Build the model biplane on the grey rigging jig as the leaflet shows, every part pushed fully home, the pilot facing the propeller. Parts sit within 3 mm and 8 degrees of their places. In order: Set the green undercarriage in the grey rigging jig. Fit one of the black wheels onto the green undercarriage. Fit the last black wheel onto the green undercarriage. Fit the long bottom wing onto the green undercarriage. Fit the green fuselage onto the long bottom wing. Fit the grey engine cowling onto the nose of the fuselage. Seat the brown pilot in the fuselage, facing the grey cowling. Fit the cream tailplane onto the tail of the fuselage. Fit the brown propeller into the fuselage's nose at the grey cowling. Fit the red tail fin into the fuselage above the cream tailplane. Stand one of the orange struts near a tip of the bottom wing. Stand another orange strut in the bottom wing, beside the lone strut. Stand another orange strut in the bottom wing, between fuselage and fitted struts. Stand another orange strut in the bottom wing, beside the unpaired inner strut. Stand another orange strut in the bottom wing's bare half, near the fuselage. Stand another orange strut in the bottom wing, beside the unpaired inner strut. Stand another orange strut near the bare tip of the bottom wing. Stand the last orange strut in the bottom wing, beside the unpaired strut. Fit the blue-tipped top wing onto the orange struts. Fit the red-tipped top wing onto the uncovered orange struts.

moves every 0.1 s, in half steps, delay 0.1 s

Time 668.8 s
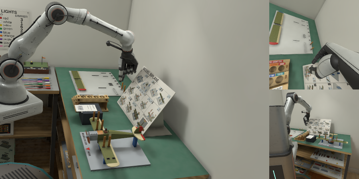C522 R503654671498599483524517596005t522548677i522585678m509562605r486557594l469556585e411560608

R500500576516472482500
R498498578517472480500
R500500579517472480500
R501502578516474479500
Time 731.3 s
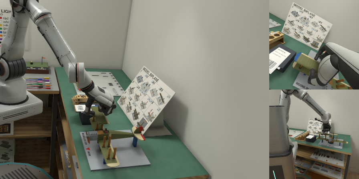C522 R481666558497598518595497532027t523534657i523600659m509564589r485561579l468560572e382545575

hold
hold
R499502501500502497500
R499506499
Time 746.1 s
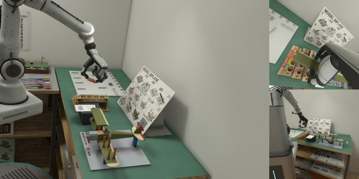C522 R461654631471594485595530504028t523533657i523601659m509563590r486560580l468559573e365542589

R534502393496502513500
R535500394500502511500
R533500394503502511500
R533500394503500508500
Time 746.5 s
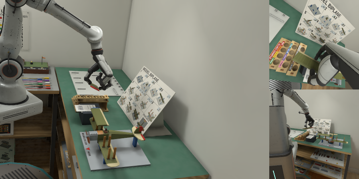C522 R468654608461591487592540503028t523533657i523601659m509563590r486560580l468559573e370542589

R533500394506498506500
R533500394508498506500
R531500393510498504500
R528498395511496503500
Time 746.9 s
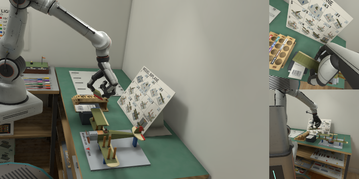C522 R475654586456590493589544508028t523533657i523601659m509563590r486560580l468559573e378544586

R528498393511496500500
R528500395513496499500
R528500395511494494500
R527498394511494492500
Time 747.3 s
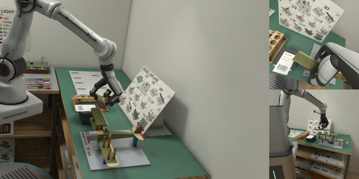C522 R482654563457591501589542516028t523533657i523601659m509563590r486560580l468559573e388546579

R526498398511494489500
R526498395510494484500
R526498398510494482500
R526496398509492477500
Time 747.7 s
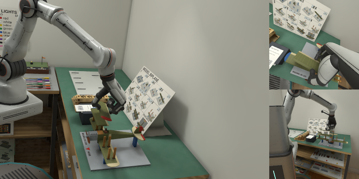C522 R489654540467594508592530524028t523533657i523601659m509563590r486560580l468559573e395550569

R523498398507492476500
R521498400507494476500
R521502402507494476500
R521508405507494476500
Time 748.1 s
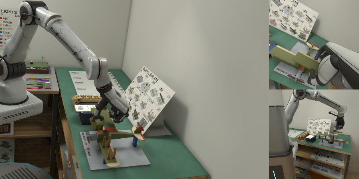C522 R495654518484598512594512531028t523533657i523601659m509563590r486560580l468559573e399556556

R518520419506496477500
R513538448504498484500
R506546475501498490500
R501542493
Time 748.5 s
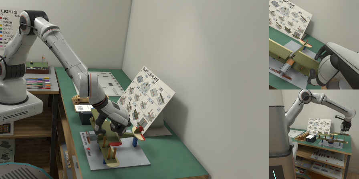C522 R499662505495599516594499534028t523533657i523601658m509563590r486560580l468559573e403564546

R500528500
hold
R499500504
hold
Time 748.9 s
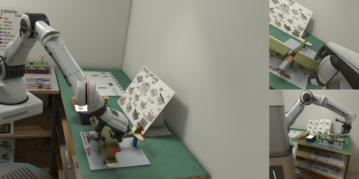C522 R499666504496599516594498534028t523533657i523601658m509563590r486560580l468559573e404565545

hold
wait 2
R497498506
hold
R499498504
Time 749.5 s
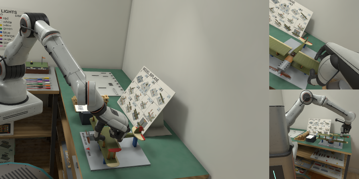C522 R499666505496599516594498534028t523533657i523600658m509563590r486560580l468559573e404564546

hold
hold
R501500501500500503500
R504504501500500506500
R504506501500500506500
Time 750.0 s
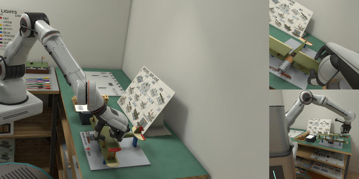C522 R499666505495599516594500534028t523533657i523600658m509563590r486560580l468559573e405565545

R501506501501500504500
hold
hold
hold
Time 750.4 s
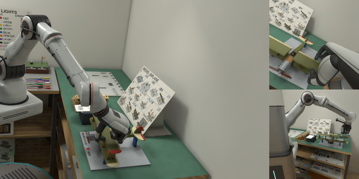C522 R500667505492598516594502534028t523533657i523600658m509563590r486560580l468559573e406566545

R499498501499500499500
R499500501500500497500
R499500501500500497500
hold
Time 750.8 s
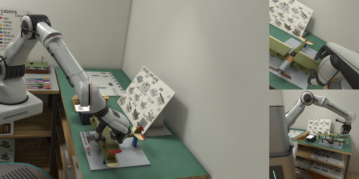C522 R500667505493598516594501534028t523533657i523600658m509563590r486560580l468559573e405566545

R499500501
R499502501
R500502503
R500502503
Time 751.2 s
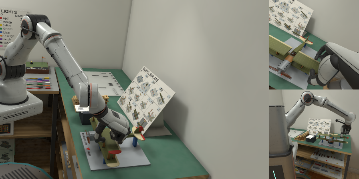C522 R500668505493598516594501534028t523533657i523600658m509563590r486560580l468559573e405566545

hold
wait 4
R499500501
R499502501
R499502501
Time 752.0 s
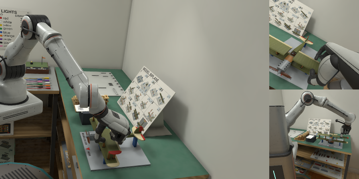C522 R500669505493598516594501534028t523533657i523601658m509563590r486560580l468559573e406566545

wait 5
R499500501
hold
hold
hold
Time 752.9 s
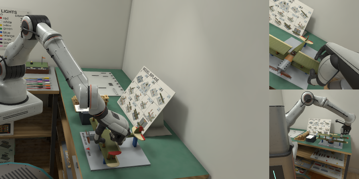C522 R500669505493598516594501534028t523533657i523600658m509563590r486560580l468559573e406566545

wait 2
Rt500503499m500500501
Rt499500500i499499500m500499506r500499502l501498505
R500498503t499497502i499502502m500499508r500497509l502496507
Rt498497502i499503502m500497512r500497512l501498506
R499496501t498497502i499504502m500499510
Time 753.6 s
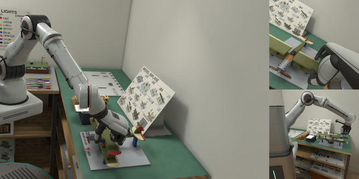C522 R500669505493598516594501534029t522532658i523601660m509562597r486558586l470556579e406566545

R499494501t500498501r500500505l500500502
R499492501l500500502
R499492501i500499500l501500502
R499492501i500499500l501500503
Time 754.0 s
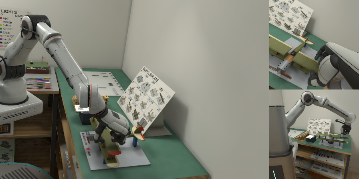C522 R500668505493598516594501534033t522529659i522604661m509561605r486557593l469556582e405566545

R500492503
hold
hold
R499498501
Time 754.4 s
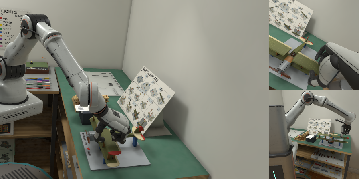C522 R500667505493598516594501534032t522529659i522604661m509561605r486557594l470556584e405566545

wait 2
R499482501
R499462501
R499438501
R499424501
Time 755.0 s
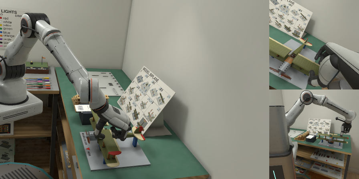C522 R500660505494598516594501534032t522529659i522604661m509561605r486557594l470556584e404564547

R499416501
R501416501
R500432503
R500450503
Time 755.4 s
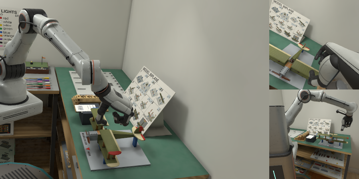C522 R500643505494599516594501534032t522529659i522604661m509561605r486557594l470556584e401561549

R499474501
R499492501
hold
hold
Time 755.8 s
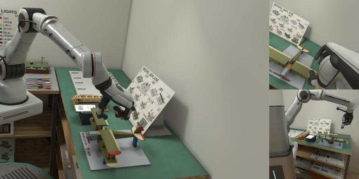C522 R500639505493598516594501534032t522529659i522604661m509561605r486557594l470556584e401561549

R506500483
R511500463
R517500449
R520500443
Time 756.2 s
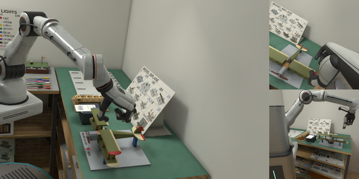C522 R502640498493598516594501534032t522529659i522604661m509561605r486557594l470556584e404566544

R518500442
R518500442
R517498452
R513500465
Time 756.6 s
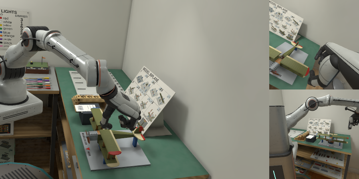C522 R507640485493598517594501534032t522529659i522604661m509561605r486557594l470556584e411579534

R507498482
R501498496
hold
hold
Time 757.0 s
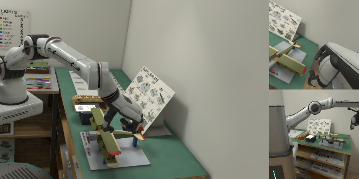C522 R508640483493598516594501534032t522529659i522604661m509561605r486557594l470556584e412583532

hold
hold
hold
hold
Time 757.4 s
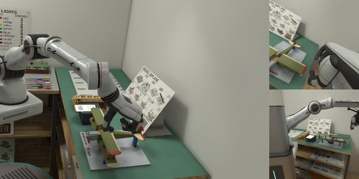C522 R508640482493598516594501534032t522529659i522604661m509561605r486557594l470556584e412583532

hold
hold
hold
hold
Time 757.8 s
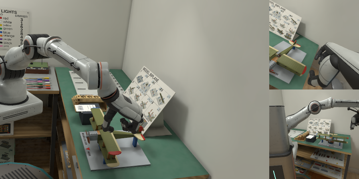C522 R508640482493598516594501534032t522529659i522604661m509561605r486557594l470556584e412583532

done
